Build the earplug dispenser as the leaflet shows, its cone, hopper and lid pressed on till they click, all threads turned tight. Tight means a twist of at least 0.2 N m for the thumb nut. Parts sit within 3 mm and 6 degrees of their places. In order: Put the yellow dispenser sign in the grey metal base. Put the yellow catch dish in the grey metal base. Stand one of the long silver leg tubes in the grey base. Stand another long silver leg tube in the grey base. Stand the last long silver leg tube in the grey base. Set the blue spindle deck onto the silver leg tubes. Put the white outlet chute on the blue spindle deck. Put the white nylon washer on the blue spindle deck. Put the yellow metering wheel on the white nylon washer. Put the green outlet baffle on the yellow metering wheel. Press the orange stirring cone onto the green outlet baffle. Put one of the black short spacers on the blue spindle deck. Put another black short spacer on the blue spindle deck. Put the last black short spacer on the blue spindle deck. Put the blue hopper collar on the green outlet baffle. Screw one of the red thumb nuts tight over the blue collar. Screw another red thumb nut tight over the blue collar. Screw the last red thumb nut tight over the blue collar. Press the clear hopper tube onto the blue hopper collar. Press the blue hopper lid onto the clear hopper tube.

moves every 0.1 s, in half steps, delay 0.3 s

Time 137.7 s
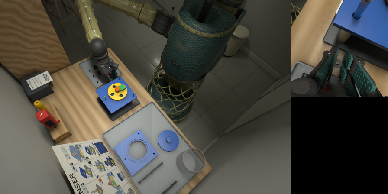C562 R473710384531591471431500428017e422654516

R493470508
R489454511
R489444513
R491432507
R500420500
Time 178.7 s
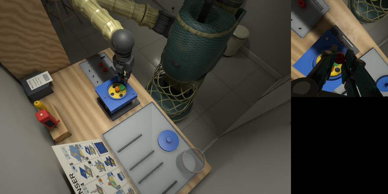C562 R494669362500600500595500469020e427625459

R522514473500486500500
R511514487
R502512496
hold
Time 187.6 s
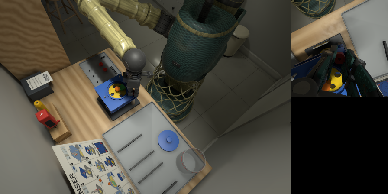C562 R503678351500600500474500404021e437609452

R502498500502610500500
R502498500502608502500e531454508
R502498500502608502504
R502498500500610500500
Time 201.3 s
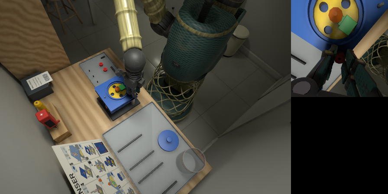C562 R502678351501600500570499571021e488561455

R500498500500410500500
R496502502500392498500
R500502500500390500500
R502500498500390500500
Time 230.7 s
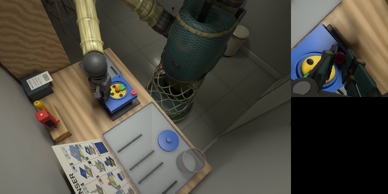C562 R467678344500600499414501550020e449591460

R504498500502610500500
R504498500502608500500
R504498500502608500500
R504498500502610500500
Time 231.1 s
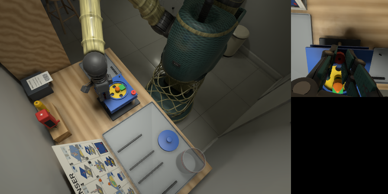C562 R467678344501600499479501598020e460580458

R504498500502604500511
R504498500502534500500
R504498500502446500500
R498502500502402500500
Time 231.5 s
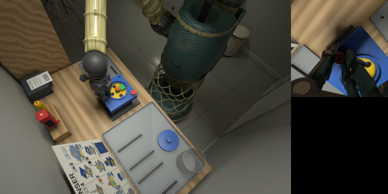C562 R467678344500600499558501581020e474570454

R496502500500392500500
R502498498500390500500
R502498500500390500500
R500502500500390500500e449548510
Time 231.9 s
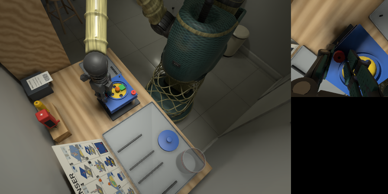C562 R467678344500600500523500597031e463578457

R500502500498390500500
R502500498498392500500
R500500500500392500500
R500500500500392500500
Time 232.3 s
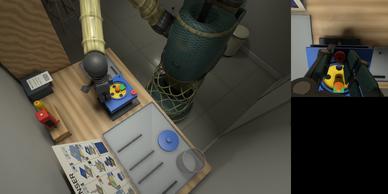C562 R467678344500600500443500582031e451589459

R502500500500392500500
R502500500500390500500
R500500500500390500500
R500500500500392500500
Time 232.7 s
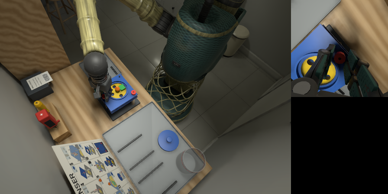C562 R467678344500600499401500513031e442599460

R502500500500396500500
R502500498500396500500
R500500498500396500500
R500500500502396500500
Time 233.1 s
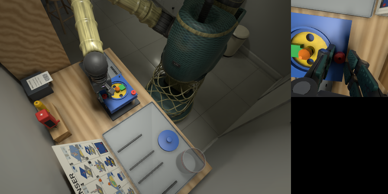C562 R468678344500600499423499436031e436608460

R502500500502396500500
R500500500500396500500
R500500500500396500500
R500500500500396500500
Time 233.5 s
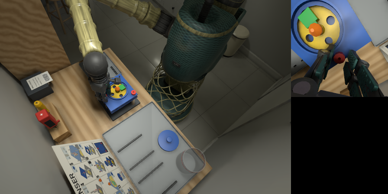C562 R468678344500600500492500400031e432615459

R502500498500396500500
R502500500500396500500
R500500500500396500500
R500500500500410500500
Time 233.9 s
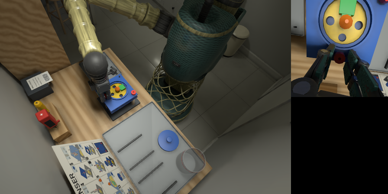C562 R467678344500600500565500424031e429622458

R502500500500450500500
R502500500500484500500
hold
hold
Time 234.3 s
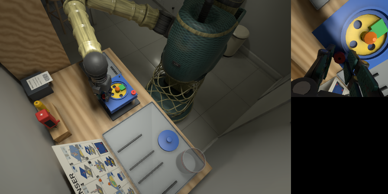C562 R467678344500600499599500484031e427626458

R500500500500546500483
R502500500500590500500
R502498500500602500500e510478503
R502498500502604500500
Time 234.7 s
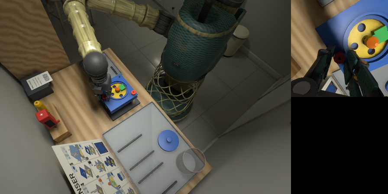C562 R467678344500600499598500482031e427625458

R502498500502604500500
R502498500500604500492
R502498500500604500500
R502498500500604500500
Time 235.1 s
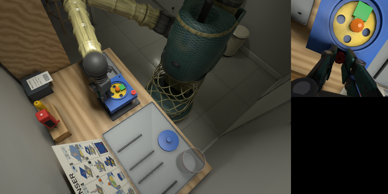C562 R467678344500600500557500418021e430620459

R502498500500604500500
R502498500500604500500
R502498500500604500500
R502498500502604500500
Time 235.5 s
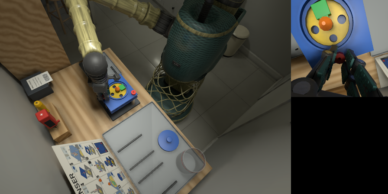C562 R467678344500600500482500402021e434613460

R502498500502606500500
R502498500502608500500
R502498500502608500500e526462500
R504498500502608500500
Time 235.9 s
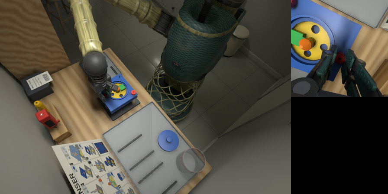C562 R467678344500600500417500444021e438605460

R504498500500610500500
R504498500502610500500
R504498500502608500500
R504498500502608500504
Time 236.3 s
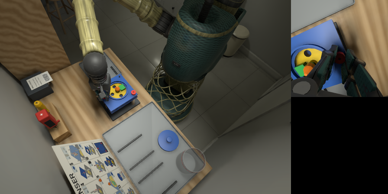C562 R467678344500600499403501523021e445596460

R504498500502610500500
R504498500502610500500
R504498500502608502500
R504498500502608502500
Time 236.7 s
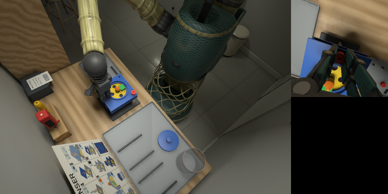C562 R467678344501600499452501588021e455585459

R504498500502610500500
R504498500502610500500
R504498500502610500500
R504498500502608500500
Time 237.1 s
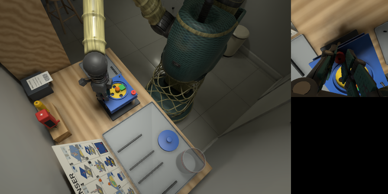C562 R467678344500600499533501595021e468574456

R504498500502566500510
R504498500502480500500
R502498500502414500500
R498502500500394500500
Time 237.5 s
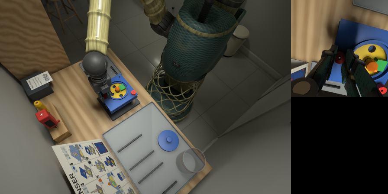C562 R467678344500600499590500543021e482566451

R500500500500390500500
R502498500500390500500
R500500500500392500500
R500502500500392500500
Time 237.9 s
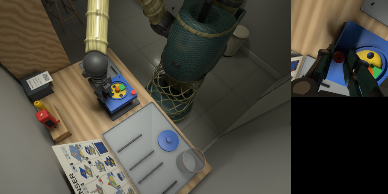C562 R467678344500600500550500587031e467575456

R502500498500390500500e447548510
R502500498500390500500
R500500500500392498500
R500500500500392498500
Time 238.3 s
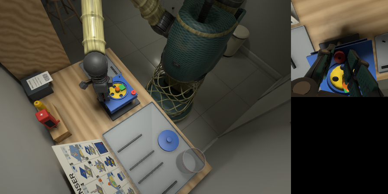C562 R468678344500600500469500595031e454586459

R500500500498392500500
R502500500500392500500
R502500500500390500500
R500502498500390500500
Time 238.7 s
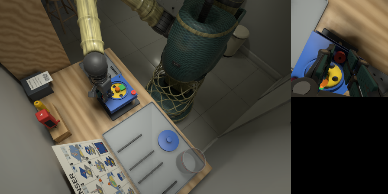C562 R467678344500600500409500541031e444597460

R500502500500392500500
R502500500500394498500
R502498500500396500500
R500500500500396500500
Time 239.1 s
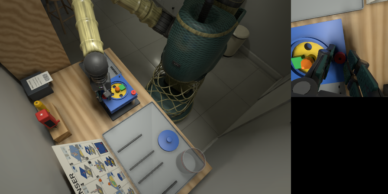C562 R467678344500600500408500460031e437606460

R500500500500396500500
R500500498500396500500
R500500500500396500500
R502500500500396500500
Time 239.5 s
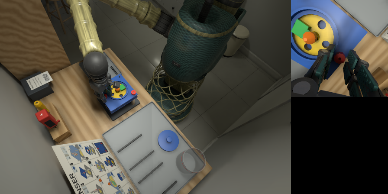C562 R468678344500600500465500406031e433614460

R502500500500396500500
R502500500500396500500
R500500500500406500484
R500500500500476500500
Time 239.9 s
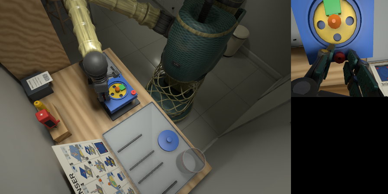C562 R468678344500600499542499409031e430621459

R500500500500558500500
R502500500502596500500
R502500500502604500500
R502500500502606500493
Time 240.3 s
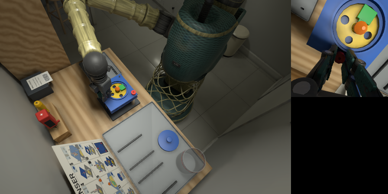C562 R467678344500600499572499431021e429622459

R502500500502606500504e514472501
R502500500502604500500
R502500500502604500500
R502500500502604500500
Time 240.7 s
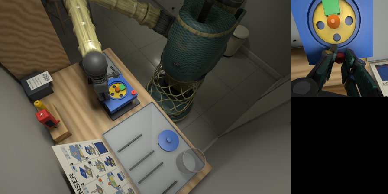C562 R467678344501600499502499400021e432615460

R502500500502604500500
R502500500502606500500
R502500500502608500500
R502500500500608500500
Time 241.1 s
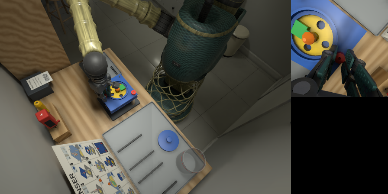C562 R467678344500600499430500429021e436608460

R502500500500608500500
R504500500502610500500
R504500500502610500500
R504500500502608500500
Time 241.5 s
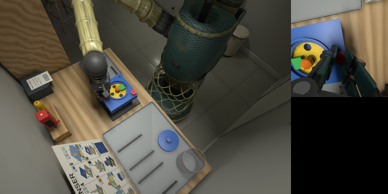C562 R467678344500600499400500503021e442599460

R504500500502608500500
R504500500502610500500
R504500500502610500500
R504500500502608500500
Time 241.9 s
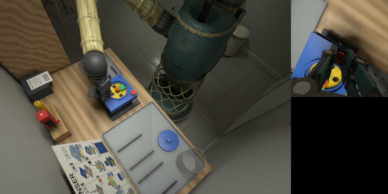C562 R467678344500600499435501576021e451588459

R504500500502608500500
R504500500502610500500
R504500500502610500500
R504500500502596500500
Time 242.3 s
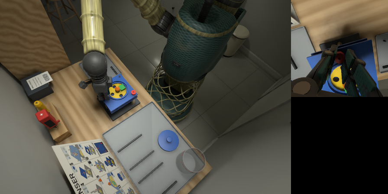C562 R467678344500600499512501599021e463577457

R500500500500482500500
hold
R500500500
hold
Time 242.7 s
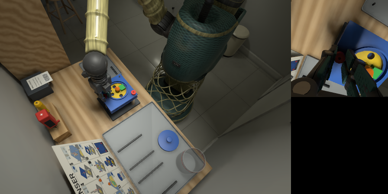C562 R467678344500600499570501571021e471572455

hold
R502500500500500500490
R502500500500504500500e490508503
R502500500500508500500e482512505
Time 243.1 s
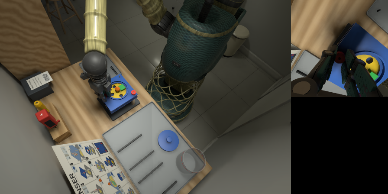C562 R467678344500600499554501584020e469573456

R500500500500510500500e484510503
R500500500500508500500e492506501
hold
hold
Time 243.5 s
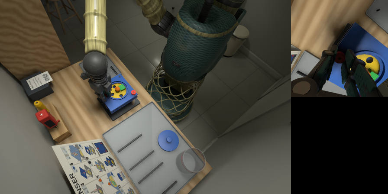C562 R467678344500600499556501583020e466575456

hold
R500500500500502500514
hold
hold
hold
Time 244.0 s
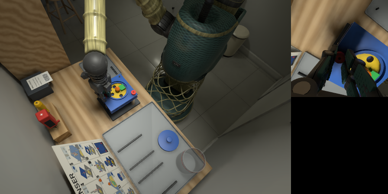C562 R467678344500600499558501582020e466575456

hold
hold
R502490500
R502480502500498500500
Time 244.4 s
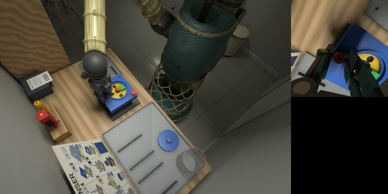C562 R467678344500600499558501581034e466575456

R499478512500488500500
R494484524500474500510
R489490539500458500500
R486494553500446500500
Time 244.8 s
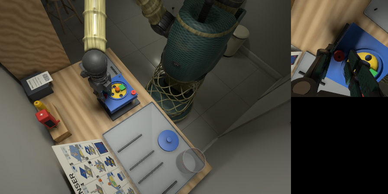C562 R467675345500600499555501583034e466575459

R485500569500430500500
R482504579500416500500
R480510583502412500500
R480516585502412500500
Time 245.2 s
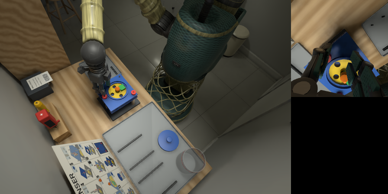C562 R464673356500600499517501599044e457581472

R480524585502412500500
R480530585500412500500
R480538583502412500500
R480546583502412500500
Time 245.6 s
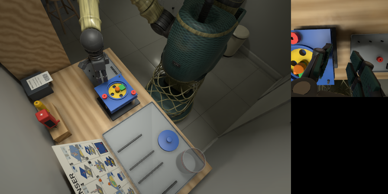C562 R460677375500600499451501587044e445595493

R482550583502410500500
R482554585502410500500
R480554583500412500500
R480554581500414500500
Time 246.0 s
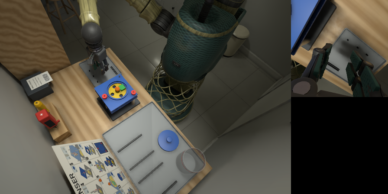C562 R455686394500600500407500537044e436614512

R483550573502424500500
R488546559502438500500
R491538541502452500500
R494528530502466500500
